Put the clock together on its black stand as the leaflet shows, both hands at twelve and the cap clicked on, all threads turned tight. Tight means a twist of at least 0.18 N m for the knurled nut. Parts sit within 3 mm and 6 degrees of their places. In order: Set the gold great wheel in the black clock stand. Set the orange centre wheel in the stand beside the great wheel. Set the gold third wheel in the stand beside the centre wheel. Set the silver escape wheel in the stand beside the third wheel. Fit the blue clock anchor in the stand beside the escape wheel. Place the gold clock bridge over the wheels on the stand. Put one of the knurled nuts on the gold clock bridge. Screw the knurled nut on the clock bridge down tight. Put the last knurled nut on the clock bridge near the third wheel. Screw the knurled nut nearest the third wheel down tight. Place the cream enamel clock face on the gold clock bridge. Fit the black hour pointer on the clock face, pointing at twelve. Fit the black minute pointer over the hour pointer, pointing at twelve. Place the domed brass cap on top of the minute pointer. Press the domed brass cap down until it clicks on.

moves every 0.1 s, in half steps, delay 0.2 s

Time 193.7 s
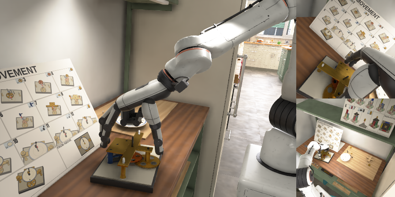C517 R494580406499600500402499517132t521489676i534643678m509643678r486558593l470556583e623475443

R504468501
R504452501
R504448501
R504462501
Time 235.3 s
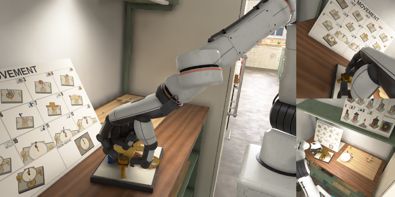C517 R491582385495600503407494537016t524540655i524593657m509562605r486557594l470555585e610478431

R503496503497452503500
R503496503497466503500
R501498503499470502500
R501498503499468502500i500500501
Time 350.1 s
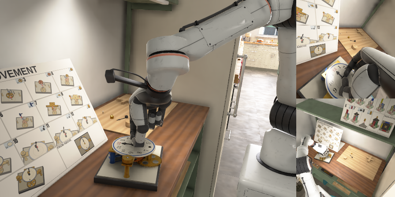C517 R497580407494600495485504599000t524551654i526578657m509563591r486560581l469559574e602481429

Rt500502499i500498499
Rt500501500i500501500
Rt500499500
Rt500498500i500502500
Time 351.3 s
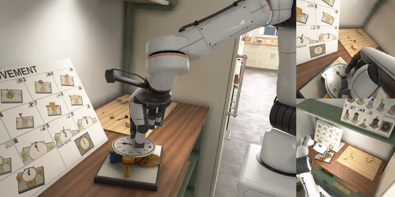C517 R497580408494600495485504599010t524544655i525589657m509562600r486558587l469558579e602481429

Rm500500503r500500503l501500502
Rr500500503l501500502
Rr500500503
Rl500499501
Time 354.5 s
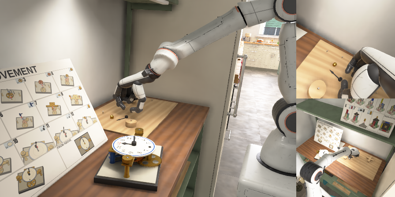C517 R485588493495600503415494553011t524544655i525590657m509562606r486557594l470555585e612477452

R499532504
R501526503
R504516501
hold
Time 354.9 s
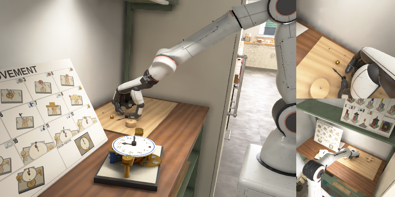C517 R484595493495600503415494552011t524544655i525590657m509562606r486557594l470555585e608478453

hold
Rt500502501i500496500
Rt501504501i501494500
hold
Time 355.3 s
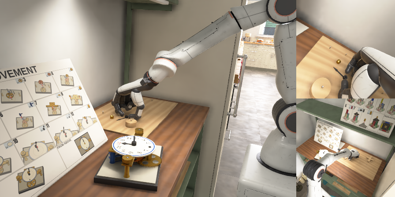C517 R484596493495600503415494552010t524544654i525590657m509562606r486557594l470555585e607478453

Rt501503500i501494499
Rt500502500i500494499
Rt500502500i500495500
Rt500498500i500499500
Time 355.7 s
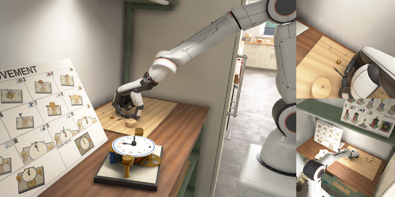C517 R484596493495600503415494552002t524549654i526583657m509562605r486557594l470555585e607478453

Rt500500499i500499499m500500499r500500499l500500499
Rt500502499i500498498m500500495r500500496l501501496
hold
Rt500503500i500497499m500500495r500500496l501501496
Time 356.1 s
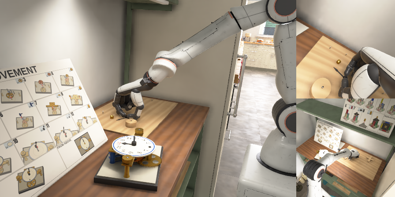C517 R484596493495600503415494552001t524549653i526580656m509562605r486557593l470555584e607478453

Rm500500495r500500496l500501497
R503500503r500500496l500501497
R503496503m500500496r500501496l500501497
R503490503i500497499m500500496r500501496l500501497
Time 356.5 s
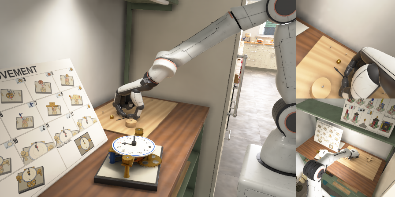C517 R484596493495600503415494552000t524549654i526580656m509562598r486557588l470557579e607478453

R503482503t500503499m500501496l500501497
R503478503r499501498
R503476503t501504499i501496499m500501498r499502498
R504478501500500500500
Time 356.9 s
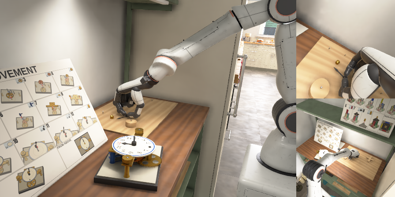C517 R484593493495600503415494552000t524549654i526579656m509563593r486558583l469558575e608478453

R504486501
hold
R503500503
hold
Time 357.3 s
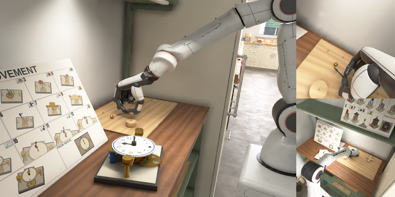C517 R484590493495600504415494552000t525550654i526579657m509563591r485559582l469558574e610477452

hold
hold
R502498501
hold
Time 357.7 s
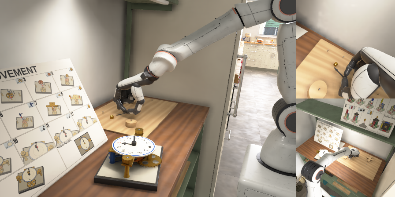C517 R484590493495600504415494552000t525550654i526579657m509563591r485559582l469558574e610477452

hold
hold
R503488499
R505474491500502500500
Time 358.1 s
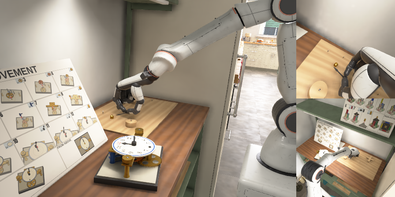C517 R484590493495600504415494552000t525550654i526579657m509563591r485559582l469558574e610477452

R510462465500510500500
R515460433499520502500
R519464405499528502500
R519470386498532499500
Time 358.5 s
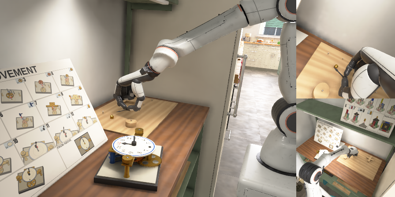C517 R485584488495600504418493557000t525550654i526579657m509563591r485559582l469558574e613477450

R520474378498534499500
R520476376498536499500
R523476375498536499500
R523476375497534497500
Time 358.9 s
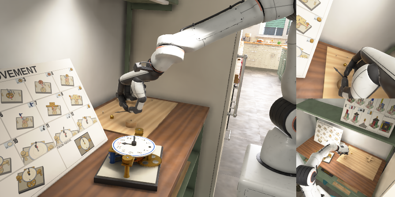C517 R488577463493600505434492575000t525550654i526579657m509563591r485559582l469558574e619476445

R521476374497534497500
R520478376496534499500
R522478376496534499500
R523480379495534496500
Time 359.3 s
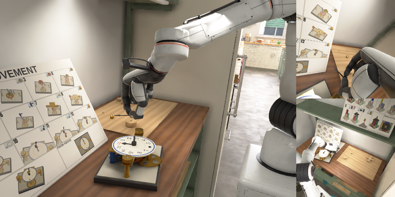C517 R492571437493600506457491590000t525550654i526579657m509563591r485559582l469558574e614476441

R520494388495532496500
R516514412497524497500
R510526446499514497500
R508528477
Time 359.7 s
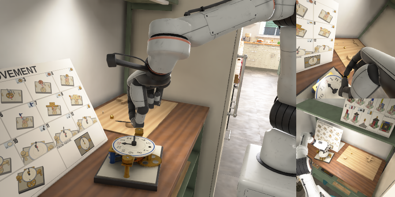C517 R495568412494600507480492598000t525550654i526579657m509563591r485559582l469558574e604480431

R504520495496500499500
hold
hold
hold
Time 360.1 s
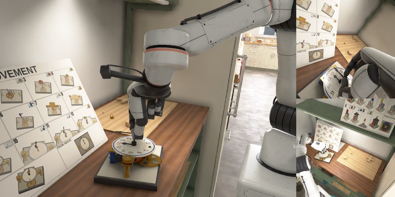C517 R496573407495600506484493598000t525550654i526579657m509563591r485559582l469558574e599482426

hold
hold
R506500502
R508500503
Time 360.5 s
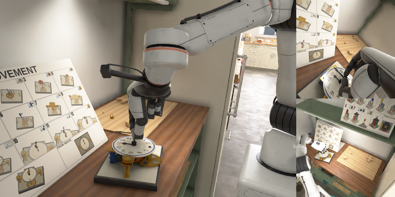C517 R496573407495600506484494598000t525550654i526579657m509563591r485559582l469558574e600482427

hold
hold
hold
R504506499
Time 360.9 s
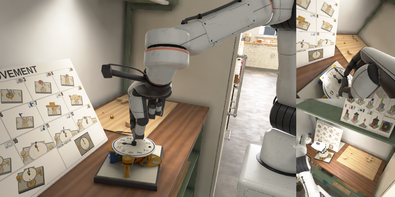C517 R496573408495600506484494598000t525550654i526579657m509563591r485559582l469558574e600482427

R504512499501500503500
R504514499
R504514501
hold
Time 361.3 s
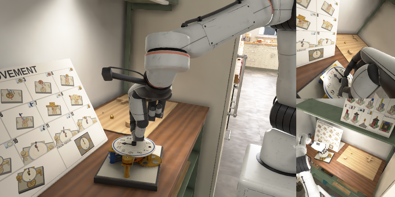C517 R497574407495600506484493598000t525550654i526579657m509563591r485559582l469558574e600482427

R504504501
hold
hold
R504510501500492500500
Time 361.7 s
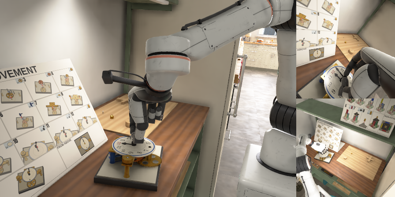C517 R496576407494600506484493598000t525550654i526579657m509563591r485559582l469558574e599482426

R503516503500486500500
R504520501500486500500
R504516501502488501500
R504508501500492500500
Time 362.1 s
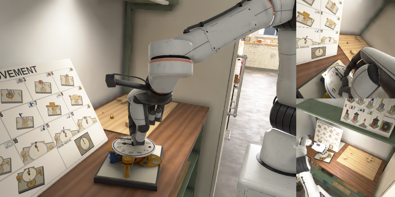C517 R496578407494600506478493597000t525550654i526579657m509563591r485559582l469558574e600482427

R504508501
R504508501500500500500
hold
hold
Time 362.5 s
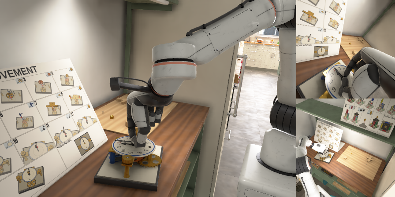C517 R496578407494600506473493596000t525551654i526579656m509563591r485559582l469558574e602481428

R504506501
R504504501500502500500
R504504501501508504500
R506506502500514506500
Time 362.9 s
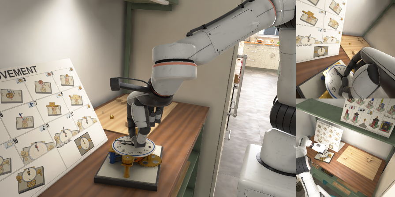C517 R496578407494600506473493596000t525551654i526579656m509563591r485559582l469558574e602481428

R506508502499512504500
hold
hold
hold
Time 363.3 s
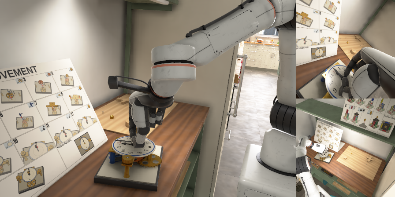C517 R496578407491599506480492598000t525551654i526579656m509563591r485559582l469558574e601482427

R506506502502502501500
R506506502501508503500
R506508502501512504500
R506510502499510504500
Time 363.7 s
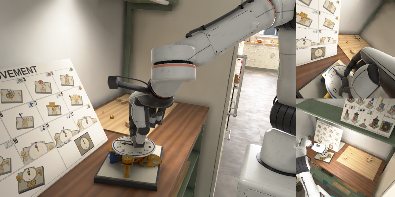C517 R496578407490599506482492598000t525550654i526579656m509563591r485559582l469558574e601482427

R506510502
hold
R506510502
hold
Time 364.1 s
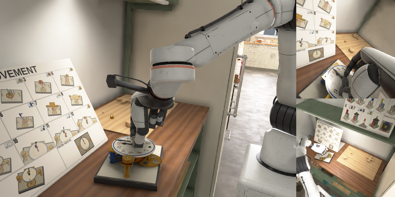C517 R496579407488599506487492599000t525550654i527579656m509563591r485559582l469558574e600482426

hold
Rt500502500i500498500
Rt499500500i500499500
Rt500499500i500501500
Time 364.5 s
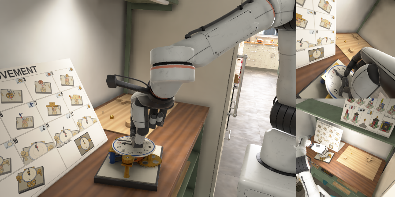C517 R496579407488599506487492599000t525550653i527579656m509563591r485559582l469558574e600482426

Rt500498500i500502500
Rt501497500i500503500
Rt500497500i499503500
Rt500495501i499508500m500499505r500499503l501498503
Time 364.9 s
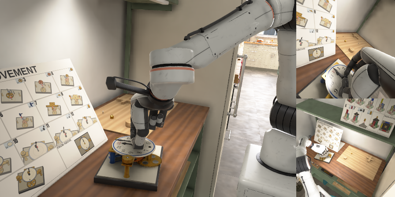C517 R496580407489599506488492599003t524548653i526581656m509563591r485559582l469558574e600482426

Rt500497501m500500508l501497504
Rt500499501m499499510r500498508l501497505
Rm499500508l501498504
Rm500499506r500499506l500500502
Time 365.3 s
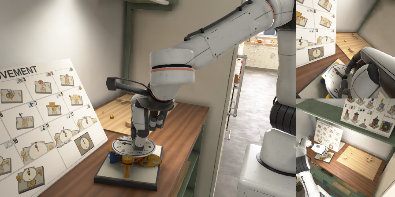C517 R497580407489599507488492599010t525544654i525588656m509563598r486558585l470556578e600482426

Rm500500503l501500503
Ri499499500r500500503
Rl501500503
Rm500500501
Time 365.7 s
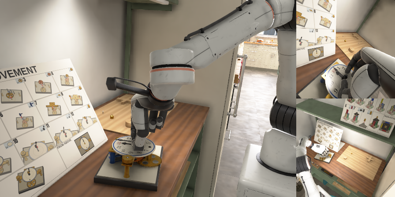C517 R497580407489599506488492599010t524544655i525589656m509562605r486557592l470555582e600482426

R504494501l500501502
R504480501
R500462513500496500500t500498500i500502500
R493448532501490498500
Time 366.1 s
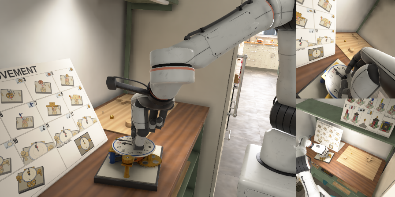C517 R497579407489599507488492599010t524545655i525589656m509561605r486557594l470555584e600482426

R482458564501480498500i500501500
R471488596503468499500
R465514617503462497500
R464524621503460497500
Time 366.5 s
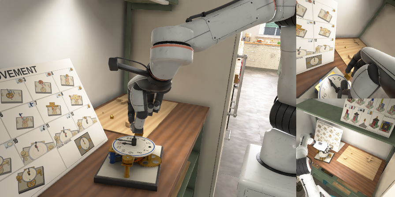C517 R493570417489599506476492597012t524543655i525591656m509562606r486557594l470556585e604480431

R465524623503460499500
R465524623503460499500
R466522622502462501500
R466524622504462501500
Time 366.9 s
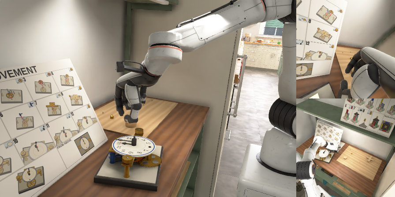C517 R485575443493600504448493585012t524543655i525591656m509562606r486557594l470556585e610477440

R465524623504460501500
R466524622504460499500
R468524616504462501500
R470522604502468501500
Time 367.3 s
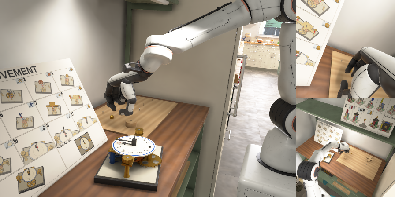C517 R477581468495600503425494566012t524543655i525591656m509562606r486557594l470556585e610477446

R478520581502476501500
R489520549501486503500
R498516523
R503508510
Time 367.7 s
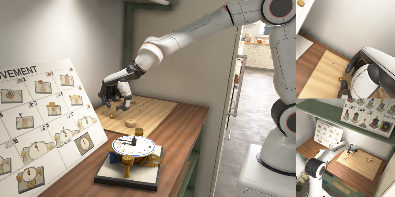C517 R471585488496600502413495548012t524543655i525591656m509562606r486557594l470556585e603479452

R505502504501500503500
hold
hold
hold
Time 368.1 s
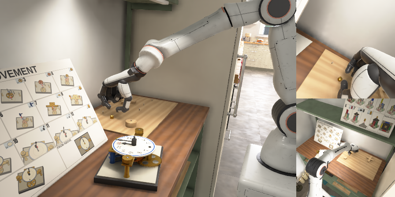C517 R470587489494600503412494547012t524543655i525591656m509562606r486557594l470556585e602480453

hold
R501500503
hold
hold
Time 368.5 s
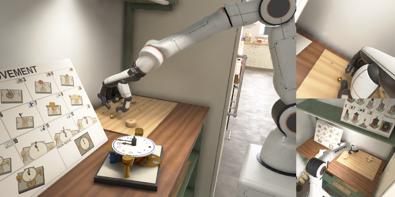C517 R470587489494600503412493547012t524543655i525591656m509562606r486557594l470556585e602480453

hold
R502508501
R500518500
R500530500
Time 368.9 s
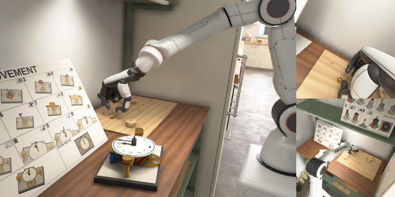C517 R470587489494600503412493547012t524543655i525591656m509562606r486557594l470556585e601480453

R500534500
R502530501500500500500
R504520501
hold
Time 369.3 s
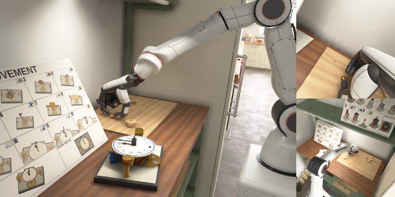C517 R469593489495600503412494547012t524543655i525591656m509562606r486557594l470556585e599481454

R503502503
R503500503
Rt500506500i500495500
hold
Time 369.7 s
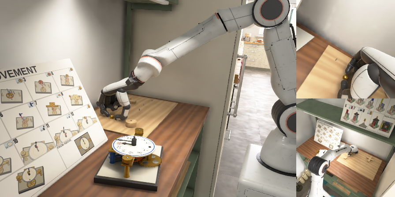C517 R469595489495600503412494547012t524543654i525591656m509562606r486557594l470556585e597482454

Ri501495500
Rt500502500i501495500
Rt500501500i501495500
Rt500502500i500495500
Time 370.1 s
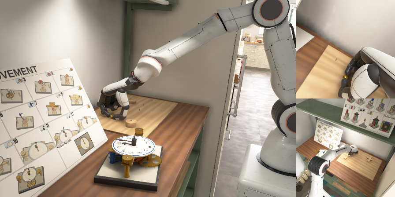C517 R469595489495600503412494547004t525548655i525586657m509561605r486557594l470556585e597482454

Rt500499500i500499500
Rt500501499i500498498m500500498r500500498l500500498
Rt500502498i500497497m500499495r500500496l501500496
Rt500504498i500496498r500500496
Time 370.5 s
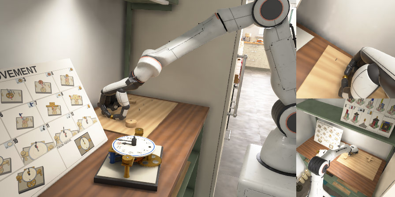C517 R469595489495600503412494547002t524548655i526583657m509561605r486557594l470556585e597482454

Rm500500495r500500496l501501496
Rm500500495r500500496l501501496
Rr500501496
Rm500500496r500501496l500501497
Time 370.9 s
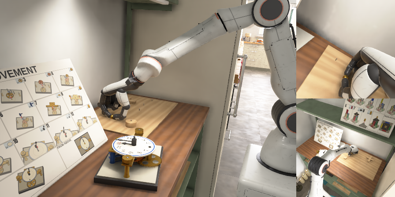C517 R469595489495600503412494547001t524549654i526581656m509561599r486557588l470556580e597482454

R504496501
R504490501m500501497r500501497l500501497
R504484501
R503480503m500502498r499502498l500501498
